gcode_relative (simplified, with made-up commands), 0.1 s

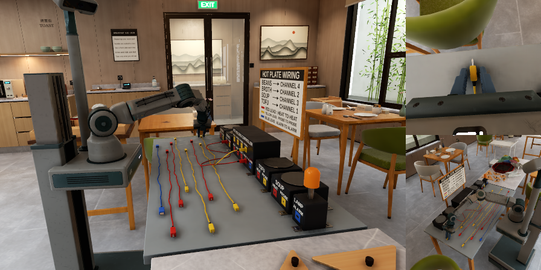R 492 588 19, -5 49 -87, 99 10 0, 24. Base. Camera 434 -1094 441, 4 97 -24, 100 -5 -3

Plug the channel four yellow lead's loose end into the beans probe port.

G91 G1 X0.0 Y0.1 Z0.4 A0.0 B0.0 C0.0 S0.0
